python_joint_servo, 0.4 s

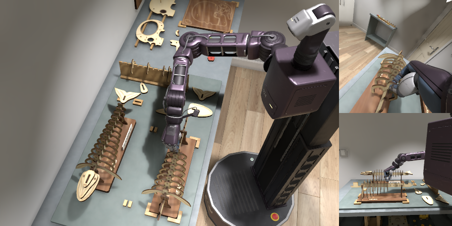R joints 78 31 -92 100 79 -42 14, 478 50 168, -12 14 -98, 52 85 6, 0, tips 13 34 104, 14 44 106, 5 38 53, -8 36 47, -18 35 43. Torso joints 739. Base. Camera 637 659 1289, -12 -57 -81, -98 21 0
arm.servo_j([1.353, 0.541, -1.603, 1.747, 1.371, -0.738, 0.251])
arm.gripper.move(0.000)
arm.move_thumb(0.013, 0.034, 0.104)
arm.move_index(0.014, 0.044, 0.106)
arm.move_middle(0.005, 0.038, 0.053)
arm.move_ring(-0.008, 0.036, 0.047)
arm.move_little(-0.018, 0.035, 0.043)
torso.move(0.739)
base.move(0.000, 0.000, 0.000)

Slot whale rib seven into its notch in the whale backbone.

arm.servo_j([1.346, 0.542, -1.606, 1.744, 1.367, -0.735, 0.249])
arm.move_thumb(0.013, 0.037, 0.103)
arm.move_index(0.015, 0.042, 0.105)
arm.move_ring(-0.009, 0.036, 0.047)
